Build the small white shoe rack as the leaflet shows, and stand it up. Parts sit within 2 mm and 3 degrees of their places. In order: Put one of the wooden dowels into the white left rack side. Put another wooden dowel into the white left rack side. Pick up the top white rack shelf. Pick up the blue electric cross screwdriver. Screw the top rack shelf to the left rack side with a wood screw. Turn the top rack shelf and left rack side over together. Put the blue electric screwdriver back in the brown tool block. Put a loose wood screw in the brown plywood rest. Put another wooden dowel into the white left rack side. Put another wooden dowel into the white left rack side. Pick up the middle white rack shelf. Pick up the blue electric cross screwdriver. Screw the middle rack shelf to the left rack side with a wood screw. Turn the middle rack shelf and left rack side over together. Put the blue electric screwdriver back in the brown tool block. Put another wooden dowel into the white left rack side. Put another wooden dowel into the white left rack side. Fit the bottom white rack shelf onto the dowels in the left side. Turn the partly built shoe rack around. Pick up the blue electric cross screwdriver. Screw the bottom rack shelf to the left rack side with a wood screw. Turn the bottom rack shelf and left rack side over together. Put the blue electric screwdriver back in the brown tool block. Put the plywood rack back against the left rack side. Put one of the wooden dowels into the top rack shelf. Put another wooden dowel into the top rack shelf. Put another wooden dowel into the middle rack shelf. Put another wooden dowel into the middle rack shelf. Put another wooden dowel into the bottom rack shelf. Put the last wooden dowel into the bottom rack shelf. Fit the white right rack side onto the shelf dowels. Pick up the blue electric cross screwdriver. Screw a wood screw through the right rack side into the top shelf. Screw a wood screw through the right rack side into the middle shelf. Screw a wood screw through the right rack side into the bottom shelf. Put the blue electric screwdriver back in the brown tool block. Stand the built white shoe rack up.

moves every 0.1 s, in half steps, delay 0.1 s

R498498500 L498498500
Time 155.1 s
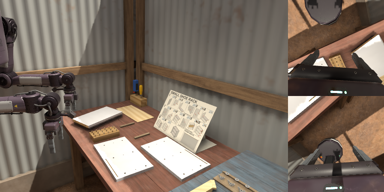C518 R399637472500600500508500400110e311580448 L387634563500600500492500600110e296580562

B502499502
B508498507
B515496514
B523495521
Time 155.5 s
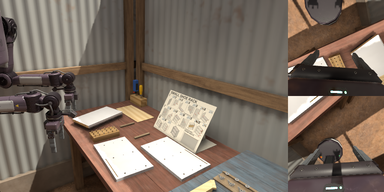C518 R402636474500600500510500400110e316581448 L388633564500600500490500600110e299580562

B530493528
B537492534
B542491539
B547490543
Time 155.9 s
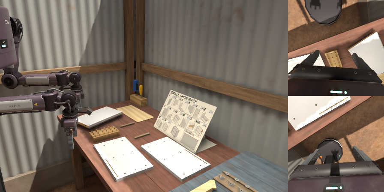C518 R418636481500600500518500402110e331581448 L397633570500600500482500598110e306580560

B550489546
B553489549
B554489550
L498500500 B554489550
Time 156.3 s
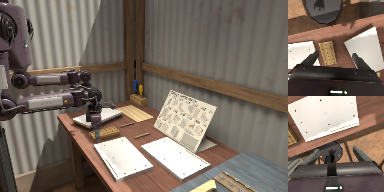C518 R446637499500600500534500406110e368581453 L411633584500600500466500594110e323580559

B553489550
B552489548
B549490545
B545490541
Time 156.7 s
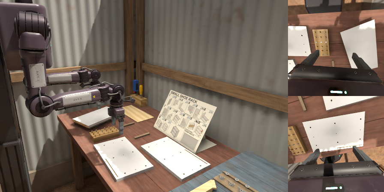C518 R468637520500600500547500412110e398580462 L421634598500600500453500588110e338580561

B539491537
R496498499 B533492531
B527494525
B520495518
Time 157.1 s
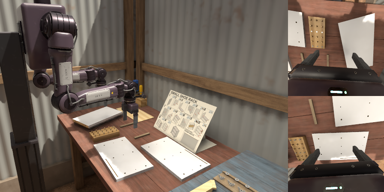C518 R481637533500600500555500416110e414580469 L426634607500600500445500583110e346580562

B512497512
hold
hold
hold
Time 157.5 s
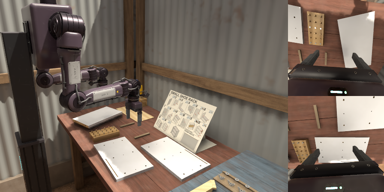C518 R484637538500600500557500418110e421580473 L427634610500600500442500582110e349580563

hold
hold
hold
hold
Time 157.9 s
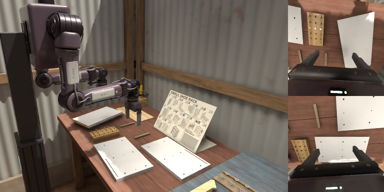C518 R484637538500600500557500418110e421581473 L427634610500600500443500582110e350580563

hold
R495498497 L495498497
hold
hold
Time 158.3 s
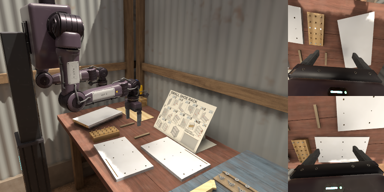C518 R484637538500600500557500418110e421580473 L427634610500600500443500582110e349580563

hold
R503498506502496498500
R508494515501492494500
R514490528503486490500
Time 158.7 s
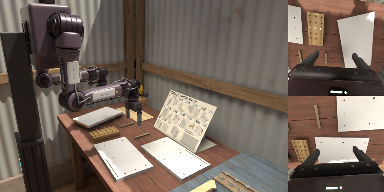C518 R485636540502600500560499420110e422581473 L427634610500600500443500582110e350580563

R522486539506478485500
R525482551508470483500
R529476565507466479500
R529472575509460475500
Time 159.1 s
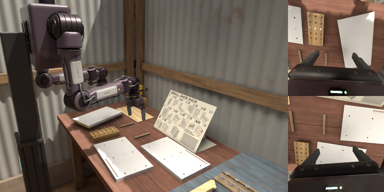C518 R489633549512599506573495432110e426580474 L427634610500600500443500582110e350580563

R527468581508452471500
R522466588508446469500e562490508
R517468591508442467500e568486507
R508472590508436467500e570480509
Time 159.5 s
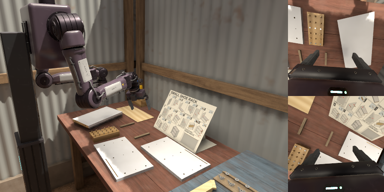C518 R495627568530594519590479462110e438579476 L427634610500600500443500582110e349580563

R500476587504432467500e574474510
R492484576500428470500e576468510
R488498558496426470500e577464505
R489512536490424473500e579456503
